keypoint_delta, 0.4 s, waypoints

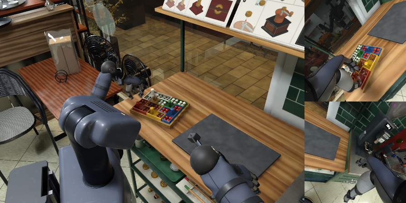R 188 671 437, 0 100 0, 95 0 31, 96, tips 15 -12 123, 21 106 124, 4 106 125, -13 107 122, -28 104 102. L -137 765 1071, 2 100 4, -91 3 -42, 30, tips 15 -24 124, 24 -69 126, 7 -70 126, -10 -41 63, -21 -39 59. Base. Camera 1761, -4 60 80, 100 7 0

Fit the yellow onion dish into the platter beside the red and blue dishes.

R500500500 L459490505492498488500501492t500499500i500501500m500500500r500500503l500500501 B500500500
